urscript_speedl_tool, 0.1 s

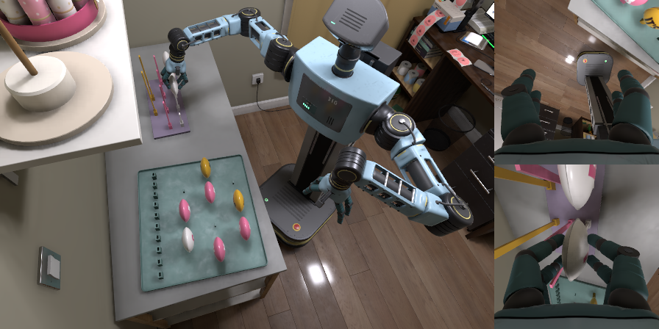R -293 970 997, -25 97 -7, 93 26 27, 28, tips 19 -23 130, 19 22 130, -19 23 131, -19 -23 131. L 271 837 376, 0 100 0, -71 0 71, 112, tips 19 66 131, 19 -66 131, -19 -66 131, -19 66 131. Base. Camera 1157, 3 86 52, 100 -3 0

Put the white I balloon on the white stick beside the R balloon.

speedl(in_tool([-0.002, 0.007, 0.025, 0.00, 0.00, 0.00]), a=5) # right
rq_move(224) # right
set_thumb([0.000, 0.000, 0.000]) # right
set_index([0.000, 0.000, 0.000]) # right
set_middle([0.000, 0.000, 0.000]) # right
set_ring([0.000, 0.000, 0.000]) # right
speedl(in_tool([0.000, 0.000, 0.000, 0.00, 0.00, 0.00]), a=5) # left
rq_move(0) # left
set_thumb([0.000, 0.000, 0.000]) # left
set_index([0.000, 0.000, 0.000]) # left
set_middle([0.000, 0.000, 0.000]) # left
set_ring([0.000, 0.000, 0.000]) # left
set_base([0.000, 0.000, 0.00])
